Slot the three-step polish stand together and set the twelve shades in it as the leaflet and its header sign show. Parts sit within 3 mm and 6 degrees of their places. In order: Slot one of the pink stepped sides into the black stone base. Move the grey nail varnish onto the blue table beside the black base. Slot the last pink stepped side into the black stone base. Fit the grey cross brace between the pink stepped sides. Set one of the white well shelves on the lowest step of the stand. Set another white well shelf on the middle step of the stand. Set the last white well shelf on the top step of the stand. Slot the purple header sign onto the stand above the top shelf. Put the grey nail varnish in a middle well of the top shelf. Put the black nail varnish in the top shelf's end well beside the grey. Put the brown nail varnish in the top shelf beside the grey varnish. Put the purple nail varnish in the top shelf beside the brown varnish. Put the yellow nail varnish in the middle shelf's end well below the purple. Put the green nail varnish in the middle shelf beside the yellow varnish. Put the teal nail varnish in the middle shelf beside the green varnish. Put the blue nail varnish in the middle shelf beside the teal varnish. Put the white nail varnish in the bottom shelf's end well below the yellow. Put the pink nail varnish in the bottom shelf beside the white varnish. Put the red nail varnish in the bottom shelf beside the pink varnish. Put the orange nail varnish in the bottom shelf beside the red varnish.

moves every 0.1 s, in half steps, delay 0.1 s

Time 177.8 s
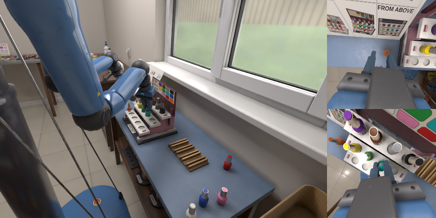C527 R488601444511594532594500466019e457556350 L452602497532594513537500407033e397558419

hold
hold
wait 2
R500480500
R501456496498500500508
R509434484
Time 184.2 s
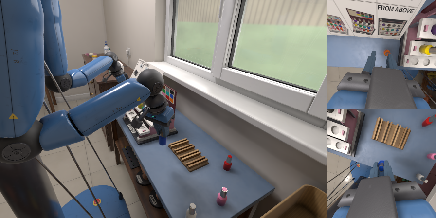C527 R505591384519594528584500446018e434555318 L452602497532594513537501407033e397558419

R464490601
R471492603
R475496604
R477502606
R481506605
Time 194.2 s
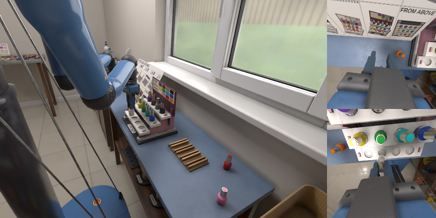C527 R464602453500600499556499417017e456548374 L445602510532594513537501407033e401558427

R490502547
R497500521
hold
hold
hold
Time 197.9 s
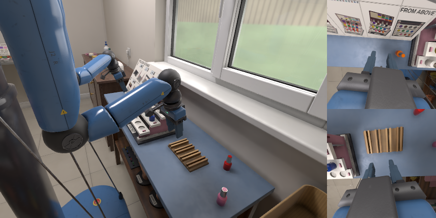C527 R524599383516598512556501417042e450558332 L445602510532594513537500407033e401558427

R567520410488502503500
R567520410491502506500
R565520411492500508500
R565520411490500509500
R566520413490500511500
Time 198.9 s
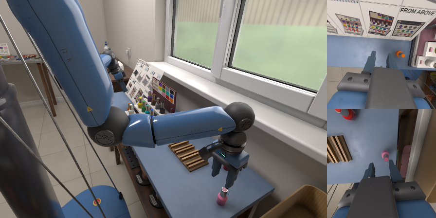C527 R556610339501600500555500417042e477555334 L445602510532594513537500407033e401558427

R505500495
hold
hold
R500512500
R500526502
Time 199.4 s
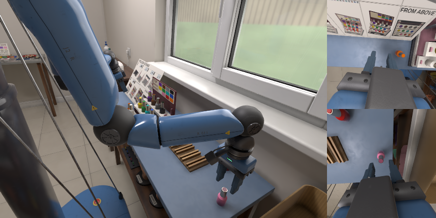C527 R557610338500600500556500417042e477554334 L445602510532594513537500407033e401558427

R500538502
R500542500
R500536500
R500524500500500500460
R500514500500500500460
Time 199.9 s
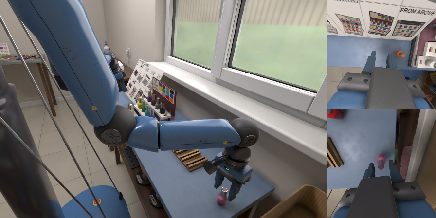C527 R557620338500600500556500417042e478554334 L445602510532594513537500407033e401558427

R500506500500500500460
hold
R500498500500500500465
hold
hold
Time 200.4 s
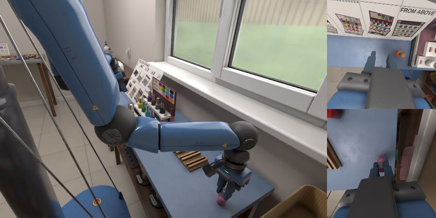C527 R557621338500600500556500417018e478554334 L445602510532594513537500407033e401558427

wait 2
R498478500
R494454501
R473436508
R451426518
R428434527
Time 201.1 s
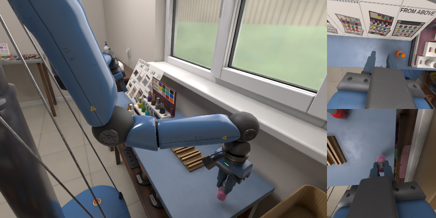C527 R554611339500600500556500417018e472556334 L445602510532594513537501407033e401558427

R411452533
R402466537
R400476540
R399484544
R400490548
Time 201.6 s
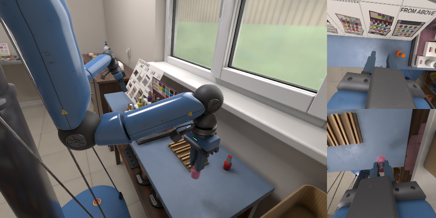C527 R529599349501600500556499417018e450558332 L445602510532594513537500407033e401558427

R401494552
R406498557
R410500562
R413500567
R417502575
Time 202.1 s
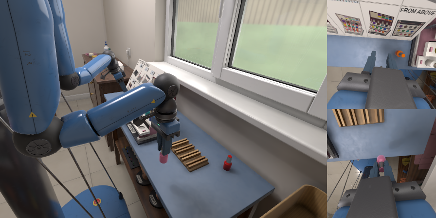C527 R503598364501600499556499417018e437556322 L445602510532594513537500407033e401558427

R424502579
R432502586
R437504591
R445506597
R449506600
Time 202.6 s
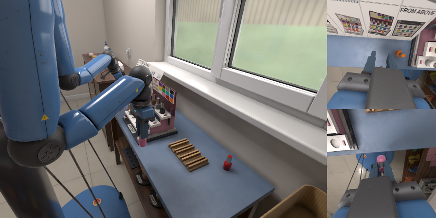C527 R484599387500600499556499417018e446557322 L445602510532594513537501407033e401558427

R457504605
R463504607
R470506608
R474506609
R476506610
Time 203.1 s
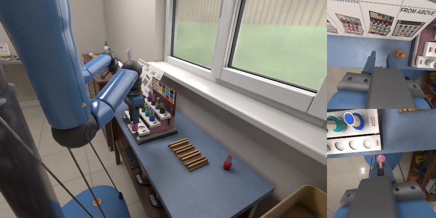C527 R474600415500600499556499417018e454558343 L445602510532594513537501407033e401558427

R480506609
R483506605
R486506598
R489504576
R493502551
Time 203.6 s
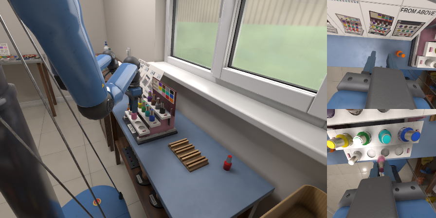C527 R470602443500600499556500417018e457552366 L445602510532594513537501407033e401558427

R498500525
hold
hold
hold
R500512500
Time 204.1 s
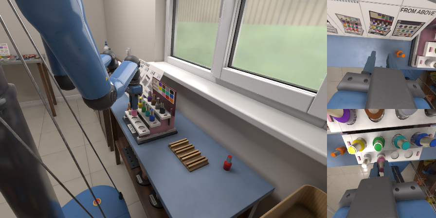C527 R469602448500600500556500417018e457550369 L445602510532594513537500407033e401558427

R500522498
R500526498
R500524498500500500517
R500516500
hold
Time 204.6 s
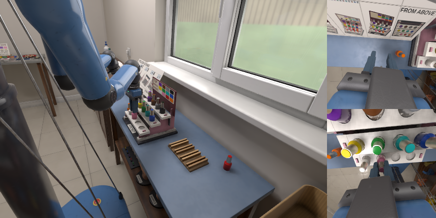C527 R469608448500600500556500417018e457551369 L445602510532594513537500407033e401558427

hold
R500500500
hold
hold
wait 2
R500478500
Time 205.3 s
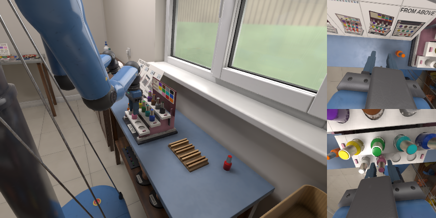C527 R469609448500600500556500417035e457551369 L445602510532594513537500407033e401558427

R503452497500500500508
R520432487501500498500
R537422475501498498500
R560434459503496495500
R580456446505496495500
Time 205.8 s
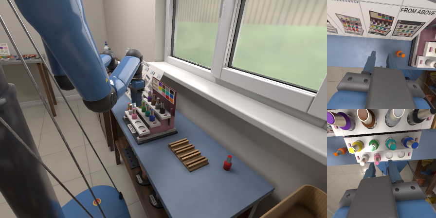C527 R477592443502600502557501418043e459552365 L445602510532594513537500407033e401558427

R590478438505496495500
R592492437504494493500
R592502437504494491500
R592510437504494493500
R591516440504496493500
